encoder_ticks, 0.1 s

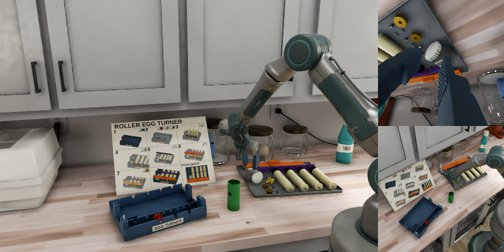R joints -8 38 104 127 -38 -57, 639 -35 141, 27 -46 -84, 93 34 11, 30. Torso joints 416. Base. Camera -284 816 648, 83 -50 -26, -52 -85 -2
1952,2479,3227,3488,1611,1402,30,416,0,0,2048

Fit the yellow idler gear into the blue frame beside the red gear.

2005,2520,3192,3486,1593,1431,30,416,0,0,2048
